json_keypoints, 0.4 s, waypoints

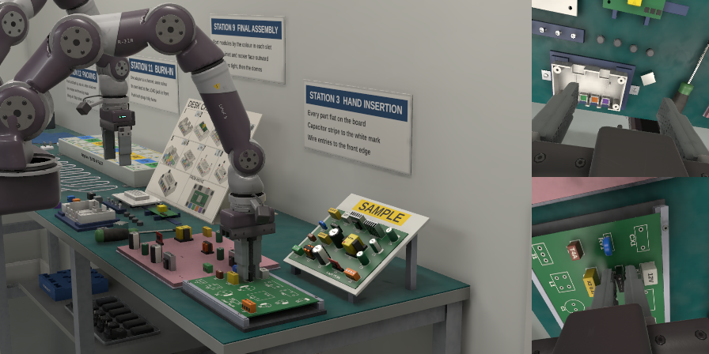R 432 -344 31, 0 0 -100, 100 0 0, 14. L 418 290 154, 0 0 -100, 0 -100 0, 94. Base. Camera -356 -1762 555, 49 84 -21, 86 -51 -1
{"right": {"points": [432.6, -343.3, 150.6, 415.2, -344.0, 30.6, 449.1, -343.8, 30.5]}, "left": {"points": [418.6, 290.2, 274.5, 418.3, 233.2, 154.5, 418.4, 347.2, 154.5]}, "base": [0.0, 0.0, 0.000]}

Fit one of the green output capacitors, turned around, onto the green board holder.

{"right": {"points": [431.8, -341.9, 164.6, 415.5, -342.5, 44.6, 449.4, -342.5, 44.7]}, "left": {"points": [418.2, 290.7, 274.5, 418.1, 233.7, 154.5, 418.1, 347.7, 154.5]}, "base": [-0.2, 0.0, 0.000]}
